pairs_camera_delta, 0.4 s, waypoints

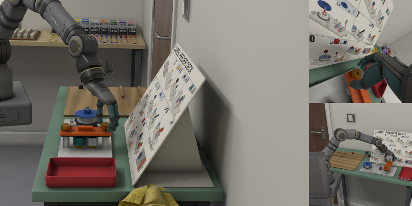R -128 55 1366, -5 95 30, 59 27 -76, 46, tips 12 10 104, 20 68 106, 5 69 106. Base. Camera 541, 5 -95 -29

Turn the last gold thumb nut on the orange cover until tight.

position x=+21 y=+4 z=-8 rotation rx=-0.1 ry=+0.0 rz=+0.0 thumb thumb_x=+0 thumb_y=-1 thumb_z=+0 index index_x=+0 index_y=+0 index_z=+0 middle middle_x=+0 middle_y=+0 middle_z=+0 | base forward=+0 left=+0 turn_left=+0.0
